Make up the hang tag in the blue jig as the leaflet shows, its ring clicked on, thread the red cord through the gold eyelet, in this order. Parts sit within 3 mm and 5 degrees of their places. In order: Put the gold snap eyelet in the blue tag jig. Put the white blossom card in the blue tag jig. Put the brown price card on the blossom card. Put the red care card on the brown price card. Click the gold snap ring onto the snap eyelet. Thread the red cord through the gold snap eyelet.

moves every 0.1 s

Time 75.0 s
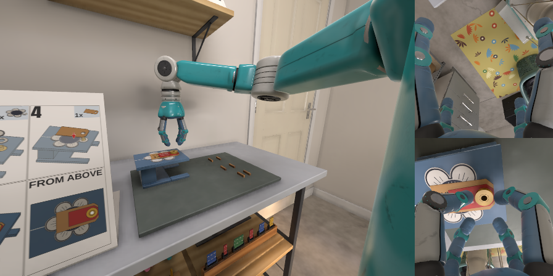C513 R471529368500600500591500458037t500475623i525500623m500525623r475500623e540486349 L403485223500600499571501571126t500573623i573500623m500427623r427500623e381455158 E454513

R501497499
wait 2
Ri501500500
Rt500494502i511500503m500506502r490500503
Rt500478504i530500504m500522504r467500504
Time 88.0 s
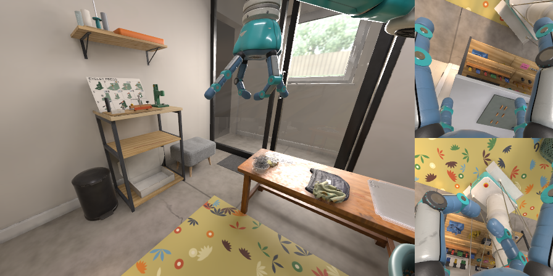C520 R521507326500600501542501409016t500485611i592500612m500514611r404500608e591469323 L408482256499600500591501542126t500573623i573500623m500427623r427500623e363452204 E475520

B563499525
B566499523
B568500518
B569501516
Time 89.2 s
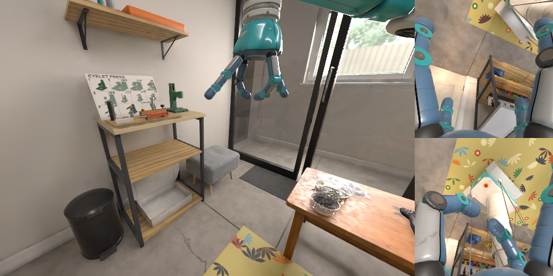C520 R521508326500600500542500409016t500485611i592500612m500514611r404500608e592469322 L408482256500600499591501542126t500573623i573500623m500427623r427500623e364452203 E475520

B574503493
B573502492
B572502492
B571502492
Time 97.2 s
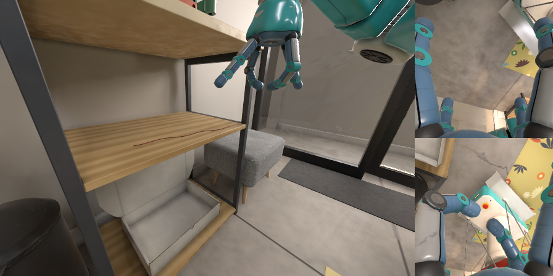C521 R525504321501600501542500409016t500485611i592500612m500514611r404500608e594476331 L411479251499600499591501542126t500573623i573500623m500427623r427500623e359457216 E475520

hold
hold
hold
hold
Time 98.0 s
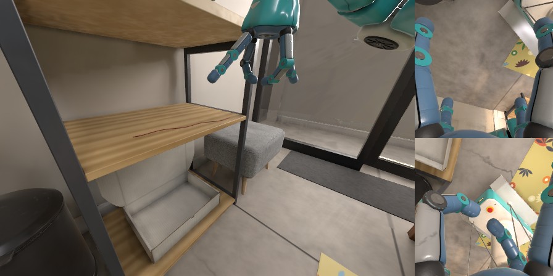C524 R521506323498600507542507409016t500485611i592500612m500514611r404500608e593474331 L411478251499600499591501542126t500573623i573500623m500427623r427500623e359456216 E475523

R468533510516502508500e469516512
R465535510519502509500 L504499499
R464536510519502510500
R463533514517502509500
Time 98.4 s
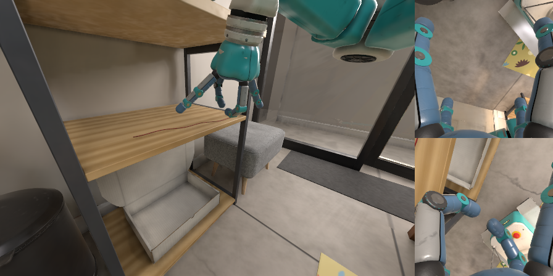C524 R506521329487594533537535414016t500485611i592500612m500514611r404500608e582482335 L411478251499600499591501542126t500573623i573500623m500427623r427500623e359456216 E475523

R462528518515502508500
R461523524510501505500
R462517530
R462512534
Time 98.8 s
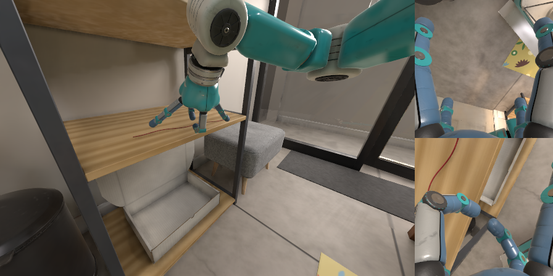C524 R489531340482587546532550419016t500485611i592500612m500514611r404500608e569491336 L411478251499600499591501542126t500573623i573500623m500427623r427500623e359456216 E475523

R464510534
R466508532
R469506529e464511497
R476504523
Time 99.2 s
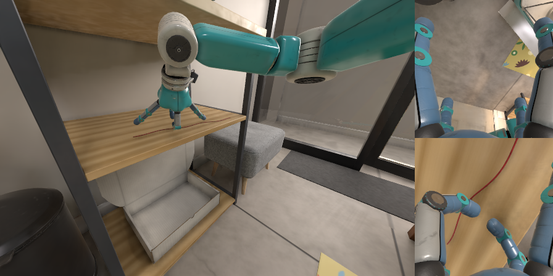C524 R473534355482587546532550420016t500485611i592500612m500514611r404500608e557492336 L411478251499600499591501542126t500573623i573500623m500427623r427500623e359456216 E475523

R483503516
R491499508
hold
R501501499
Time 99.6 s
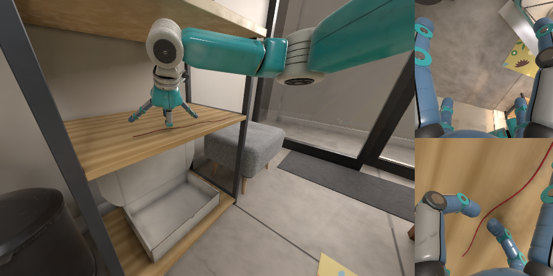C524 R468535359481587546532550420016t500485611i592500612m500514611r404500608e553492336 L411478251499600499591501542126t500573623i573500623m500427623r427500623e359456216 E475523

hold
R501501499499500500500
R502504499494501498500
R503507499488501495500
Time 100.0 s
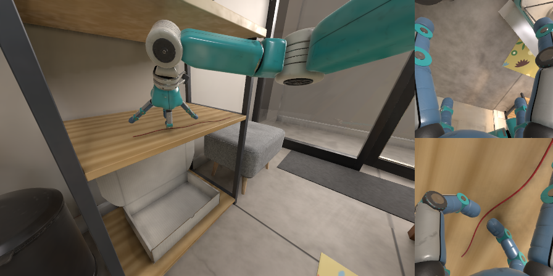C524 R469536359484590541533544416016t500485611i592500612m500514611r404500608e552492336 L411478251499600499591501542126t500573623i573500623m500427623r427500623e359456216 E475523

R504509499483501493500
R504510500481501492500
R503508499483500494500
R502505498487500495500
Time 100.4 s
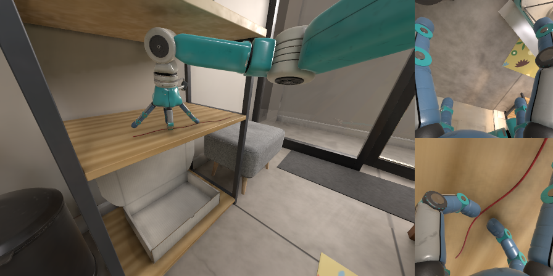C524 R470540359494598516535518408016t500485611i592500612m500514611r404500608e548492335 L411478251499600499591501542126t500573623i573500623m500427623r427500623e359456216 E475523

R502504499489500496500
R501504499490500496500
R501505499491500496500
R501505499493500498500
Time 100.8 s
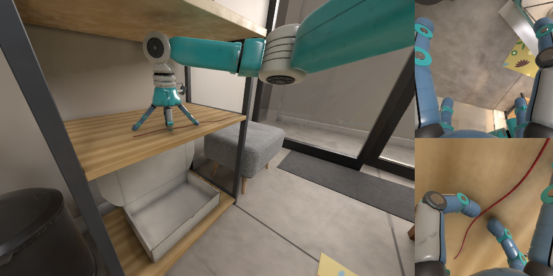C524 R470542359499600502536502407016t500485611i592500612m500514611r404500608e543492335 L411478251499600499591501542126t500573623i573500623m500427623r427500623e359456216 E475523

R502506499496500499500
R502506498
R502505498
Ri504500496m500501501
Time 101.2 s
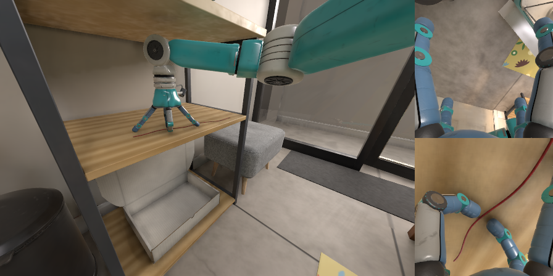C524 R470543359500600500536500407015t500486610i593500611m500514610r404500608e541492334 L411478251499600499591501542126t500573623i573500623m500427623r427500623e359456216 E475523

Rt500499501
Ri504500496
Rt500499502i504500495m500501502
R502503498
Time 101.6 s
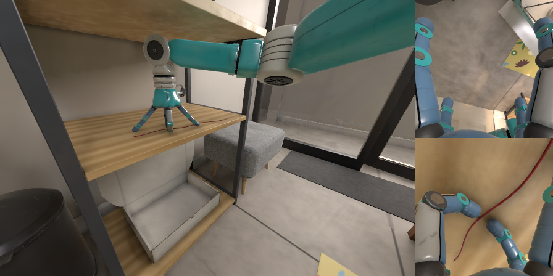C524 R470543359500600500536500407015t500486610i594500610m500514610r404500608e541492334 L411478251499600499591501542126t500573623i573500623m500427623r427500623e359456216 E475523

R502502498i505500495
Rt500499502i504500496
Ri502500498m500502502
Rt500504501m500496501
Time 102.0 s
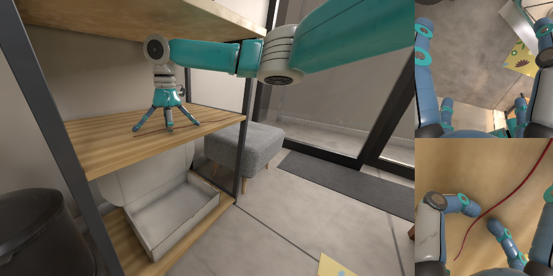C524 R470542359500600500536500407015t500486611i595500610m500514611r404500608e541492334 L411478251499600499591501542126t500573623i573500623m500427623r427500623e359456216 E475523

Rm500495500
Rt500505500
Rt500505500m500495500
Rt500505500m500495500
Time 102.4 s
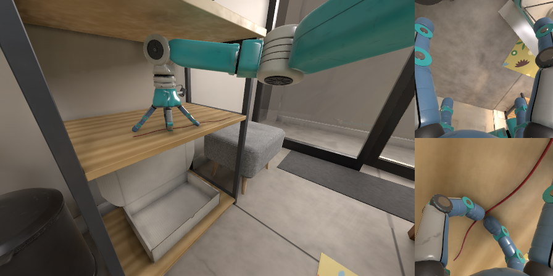C524 R470542359500600500536500407003t500492611i594500611m500508611r404500608e541492334 L411478251499600499591501542126t500573623i573500623m500427623r427500623e359456216 E475523

hold
Rt500504501m500496501
Rt500501500i502500498m500498499
Rt500502499i499500500m500497498r502500502
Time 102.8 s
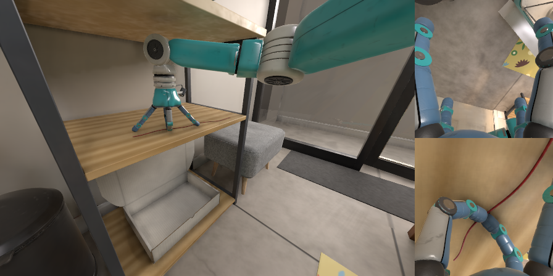C524 R470542359500600500536500407000t500495611i594500611m500506611r404500608e541492334 L411478251499600499591501542126t500573623i573500623m500427623r427500623e359456216 E475523

Ri499500501m500496498r504500503
R502502498501500501500t500502499i498500501r504500504
R502500498504500502500i498500501
R502499499506501503500i498500502r504500503
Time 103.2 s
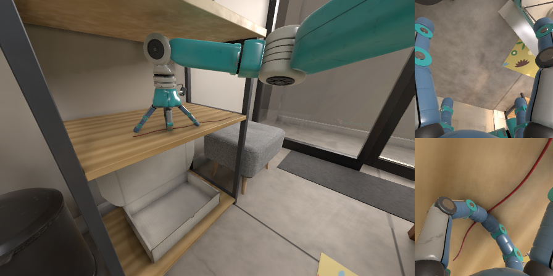C524 R470542359499600504536504407000t500495611i592500612m500505611r408500612e542492334 L411478251499600499591501542126t500573623i573500623m500427623r427500623e359456216 E475523

R502499499506501503500i495500504
R502498498506500503500
R502497498507500503500t500503498i497500502r503500502
R501496498508500503500r503500502
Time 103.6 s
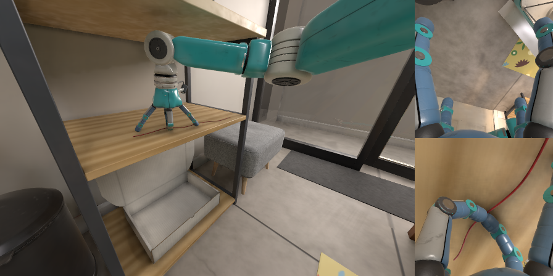C524 R470541359495599514535515408000t500495611i588500615m500505611r411500615e546492335 L411478251499600499591501542126t500573623i573500623m500427623r427500623e359456216 E475523

R501495498511500505500i499500501
R502493498515500506500i498500501
R502492498517500507500
R501492498516500507500i500500499
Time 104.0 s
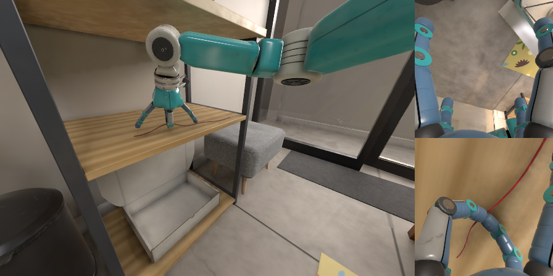C524 R470537359486592536533539414000t500495611i586500616m500505611r413500616e551492336 L411478251499600499591501542126t500573623i573500623m500427623r427500623e359456216 E475523

R502494497514500506500i499500500
R502496498510500504500
Ri499500501
R501500499
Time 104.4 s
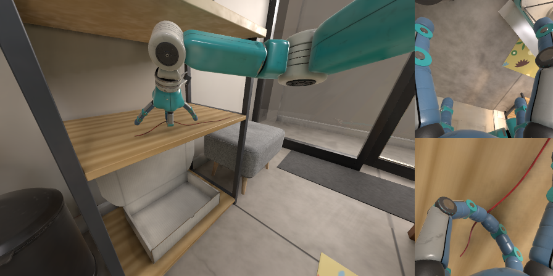C524 R470536359482587547531550419000t500495611i586500616m500505611r413500616e554493336 L411478251499600499591501542126t500573623i573500623m500427623r427500623e359456216 E475523

hold
hold
R505500495
R511500490
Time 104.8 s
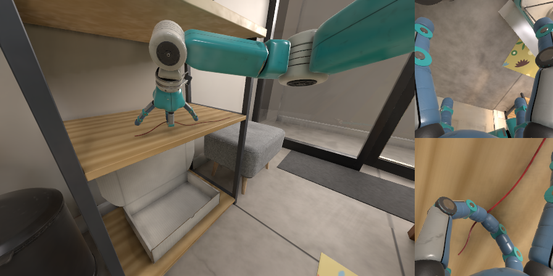C524 R471536358482587546531550419000t500495611i586500616m500505611r413500616e554493336 L411478251499600499591501542126t500573623i573500623m500427623r427500623e359456216 E475523

R518500485
R523500479
R530499472
R535497468
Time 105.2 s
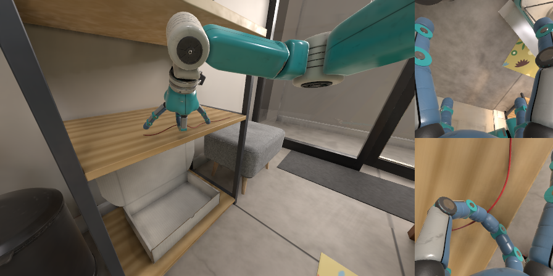C524 R482535348482587547531550419000t500495611i586500616m500505611r413500616e563494336 L411478251499600499591501542126t500573623i573500623m500427623r427500623e359456216 E475523

R538495466
R538492466
R535482471496500498500
R532472476492500496500
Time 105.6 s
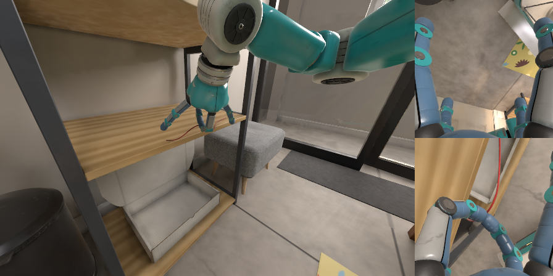C524 R497529334483589543532547417000t500495611i586500616m500505611r413500616e574492335 L411478251499600499591501542126t500573623i573500623m500427623r427500623e359456216 E475523

R528463481490499495500e509468504
R525457486488498495500e507459503
R523453488488498495500e508462502
R522454488488498495500e506461499
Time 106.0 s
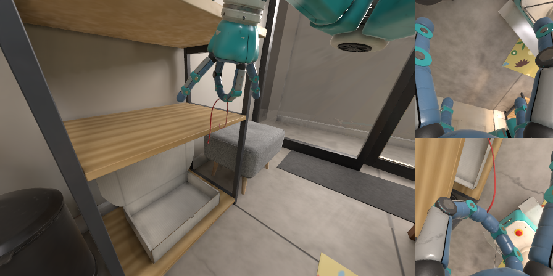C524 R508511327489595528537530412000t500495611i586500616m500505612r413500616e582475336 L411478251499600499591501542126t500573623i573500623m500427623r427500623e359456216 E475523

R522454488488499495500e505463497
R522453488488499495500e505468496
R522455488488498496500e503470494
R521457488489498496500
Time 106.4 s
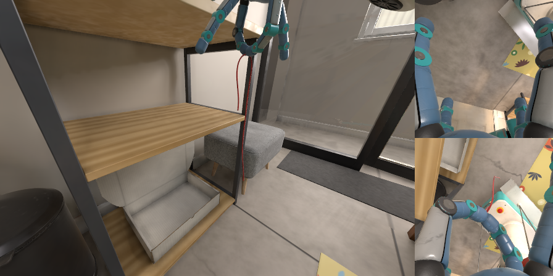C524 R517491322495599511540512409000t500495611i586500616m500505611r413500616e589458331 L411478251499600499591501542126t500573623i573500623m500427623r427500623e359456216 E475523

R519463490490499496500e497479496 Le497511499
R515471492492499497500e495484498
R511480494495499498500e489492502
R508489496497500498500e486497505
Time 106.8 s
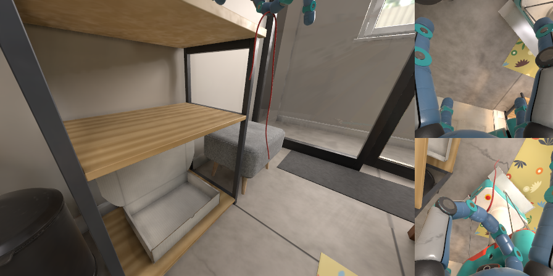C524 R522479319500600501542501409000t500495611i586500616m500505611r413500616e594449327 L411478251499600499591501542126t500573623i573500623m500427623r427500623e359456216 E475523

R504494498
R502498499499500500500
hold
hold
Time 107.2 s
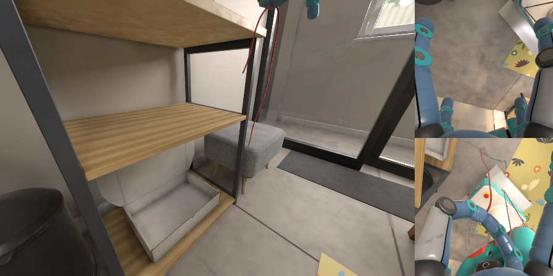C524 R523478319500600500541500409000t500495611i586500616m500505611r413500616e594448326 L411478251499600499591501542126t500573623i573500623m500427623r427500623e359456216 E475523

hold
hold
hold
R503500499
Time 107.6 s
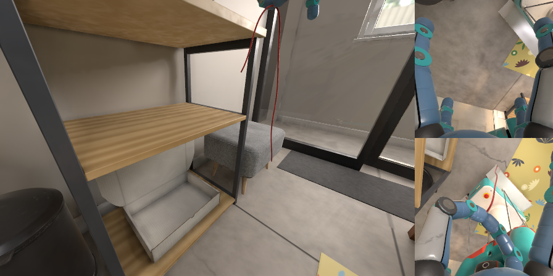C524 R523478319500600500541500409000t500495611i586500616m500505611r413500616e594448326 L411478251499600499591501542126t500573623i573500623m500427623r427500623e359456216 E475523

hold
hold
hold
hold
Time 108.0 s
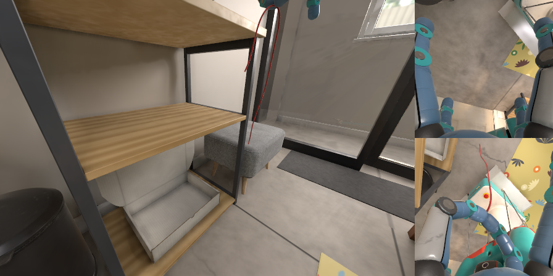C524 R523478319500600500541500409000t500495611i586500616m500505611r413500616e594448326 L411478251499600499591501542126t500573623i573500623m500427623r427500623e359456216 E475523

hold
hold
L503498500e499507498
R501496498 L504495499e499503496
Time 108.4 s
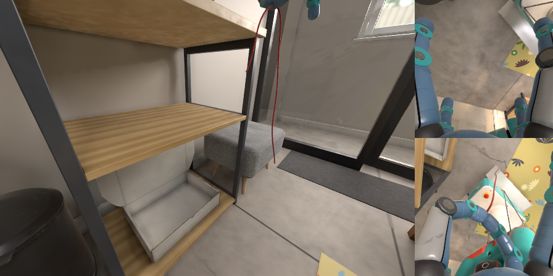C524 R523478319500600500541500409000t500495611i586500616m500505611r413500616e594448326 L411478251499600499591501542126t500573623i573500623m500427623r427500623e359456216 E475523

R502492498501500501500e482504511 L504490499e499502497
R502488498e482503511 L503487499501500500500e499499497
R502485499e482497509 L504484499e500496495
R502481498e483492507 L504480499e500491496
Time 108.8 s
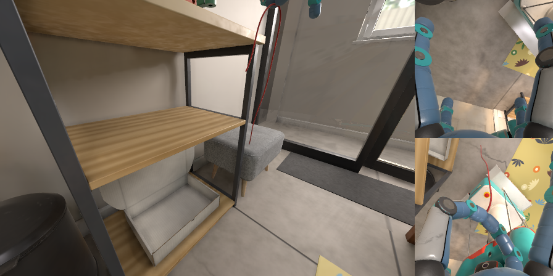C524 R523478318500600501541501409000t500495611i586500616m500505611r413500616e593451326 L411477250499600500591501542126t500573623i573500623m500427623r427500623e360456214 E475523

R502478498e483488506 L504476499e501488496
R501475499e482486505 L503474499e501486496
R501475499e481488506 L503474499e501488498
R502477499e481489506 L503476500e501490499
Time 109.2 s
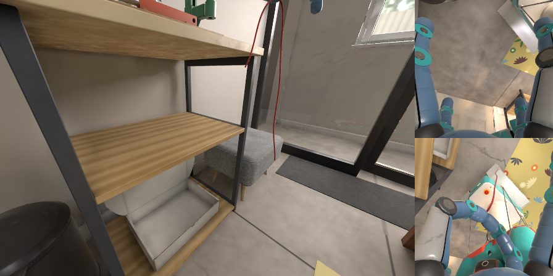C524 R523476318500600501541501409000t500495611i586500616m500505611r413500616e593453325 L411476250499600500591501542126t500573623i573500623m500427623r427500623e362455213 E475523

R502482499e483491506 L503481500e500493498
R502482498e483489505 L503481499e500491497
R502480499e484486504 L504479499e500489497
R502477499e483485504 L504476499e501487498
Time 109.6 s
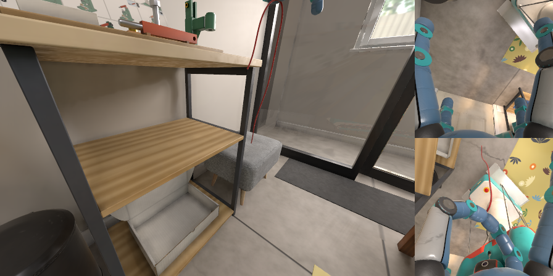C524 R524477318500600501541501409000t500495611i586500616m500505611r413500616e593454324 L411476250499600500591501542126t500573623i573500623m500427623r427500623e363456211 E475523

R501479499e482487505 L503478500e501489498
R501483499e482490506 L503482500e500493499
R502482499e483489505 L503480499e500492499
R502482498e483488505 L504480499e500491499
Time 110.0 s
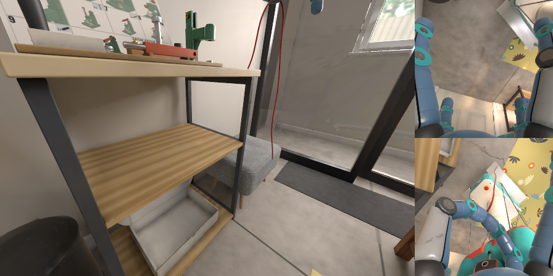C524 R524477318500600501541501409000t500495611i586500616m500505611r413500616e592455323 L411476250499600500591501542126t500573623i573500623m500427623r427500623e364456209 E475523

R502481498e482488505 L504480499e500490499
R501479499e482486505 L503478500e500488499
R502477499e482484504 L503476500e501487500
R502479499e482486505 L504479499e500489500
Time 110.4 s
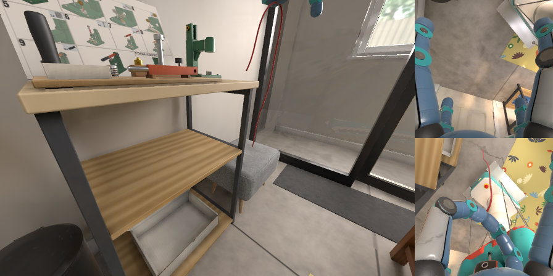C524 R524478318500600501541501409000t500496611i586500616m500505611r413500616e592457322 L411477250499600500591501542126t500573623i573500623m500427623r427500623e365456208 E475523

R502480499e482486505 L504479500e500489500
R501479499e481486505 L503477500e500488500
R502477499e480485505 L503475499e501487501
R502477499e481484505 L504476499e501487501
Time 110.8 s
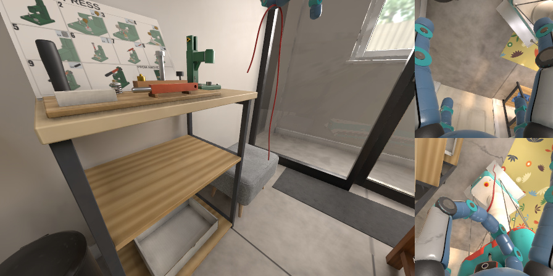C524 R524478318500600501541501409000t500496611i586500616m500505611r413500616e592458321 L411478250499600500591501542126t500573623i573500623m500427623r427500623e366457207 E475523

R502479498e481485505 L504478500e500489501
R502479498e480485505 L504477500e500489502
R502479499e481485505 L504478499e500488501
R502478499e481483505 L503477499e500488501
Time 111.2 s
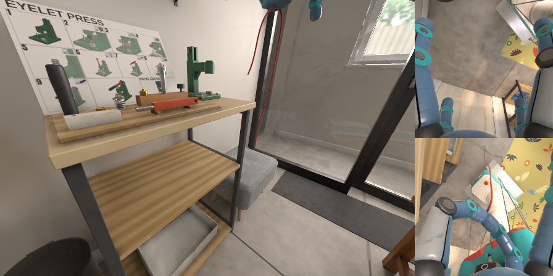C524 R524479318500600501541501409000t500496611i586500616m500505611r413500616e592460320 L412479250499600500591501542126t500573623i573500623m500427623r427500623e367457206 E475523

R502479499e481483505 L503477500e500488502
R501478499e480482505 L504477500e500487503
R501478499e480482505 L504477500e500487503
R502479498e481483505 L504477499500500500500e500488502
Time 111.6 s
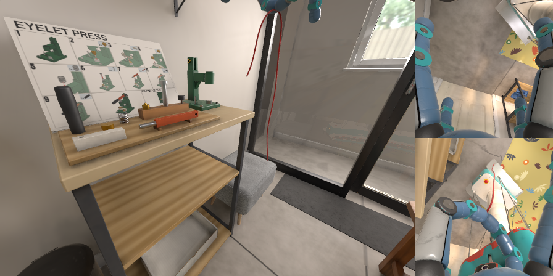C524 R524480318500600501541501409000t500496611i586500616m500505611r413500616e593460319 L411479251499600500591501542126t500573623i573500623m500427623r427500623e367458205 E475523

R502481498e481485505 L504480499e500490503
R502484499499500501500e481487506 L504483500e499493502
R502488499e481489506 L504487500e499495502
R502492499e480494506 L504491499e499500503
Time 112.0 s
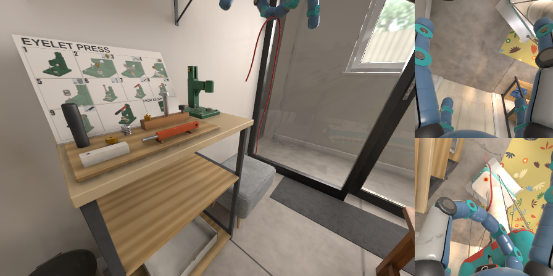C524 R524482318500600500541500409000t500496611i586500616m500505611r413500616e594461318 L412481251499600499591502542126t500573623i573500623m500427623r427500623e368458204 E475523

L504494499e499505503
hold
hold
hold
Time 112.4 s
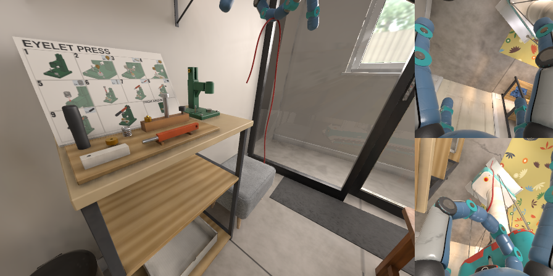C524 R524482318500600500541500409000t500496611i586500616m500505611r413500616e594460318 L412481251499600499591501542126t500573623i573500623m500427623r427500623e368458204 E475523

hold
hold
hold
hold
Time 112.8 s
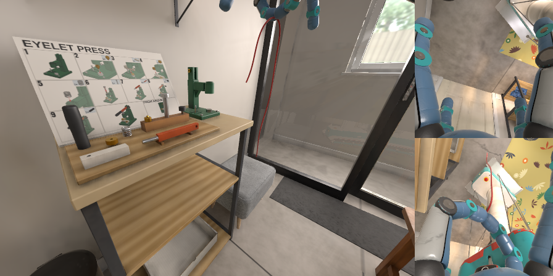C524 R524482318500600500541500409000t500496611i586500616m500505611r413500616e594460318 L412481251499600499591501542126t500573623i573500623m500427623r427500623e368458204 E475523

hold
hold
hold
hold
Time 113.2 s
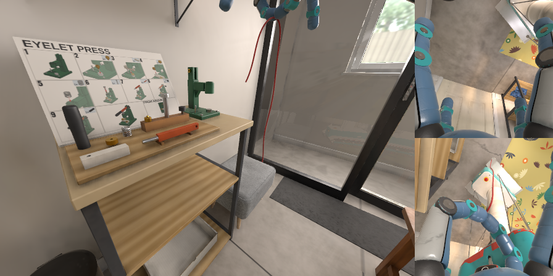C524 R524482318500600500541500409000t500496611i586500616m500505611r413500616e594460318 L412481251499600499591501542126t500573623i573500623m500427623r427500623e368458204 E475523

hold
hold
hold
hold
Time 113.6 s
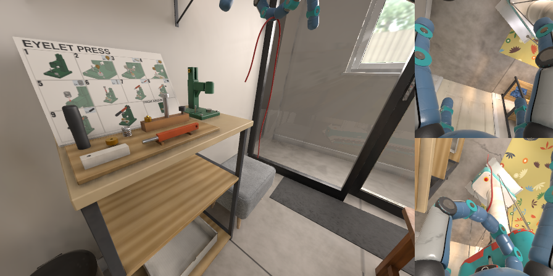C524 R524482318500600500541500409000t500496611i586500616m500505611r413500616e594460318 L412481251499600499591501542126t500573623i573500623m500427623r427500623e368458204 E475523

hold
B499500503
B496500511
B491500524
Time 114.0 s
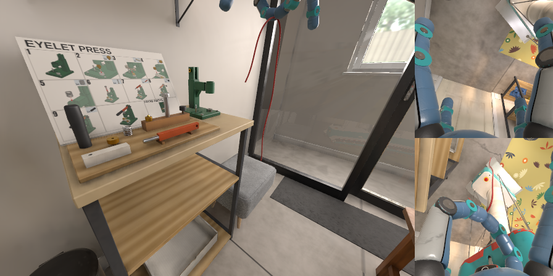C524 R524482318500600500541500409000t500496611i586500616m500505611r413500616e594460317 L412481251499600499591502542126t500573623i573500623m500427623r427500623e367457205 E475523

B486500539
R501499497500499500500 B481500552
R501499497 L504498497 B477501563
L504498498 B473502574
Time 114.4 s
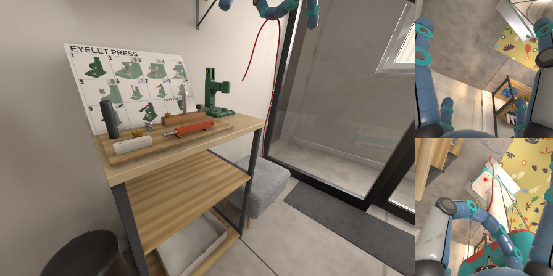C524 R524482318501600500542500409000t500496611i586500616m500505611r413500616e594460317 L411481250499600499591501542126t500573623i573500623m500427623r427500623e367457207 E475523

R502500499 B470503587
L504499498 B468504599
R492500498 L494503498 B468506599
B469509598
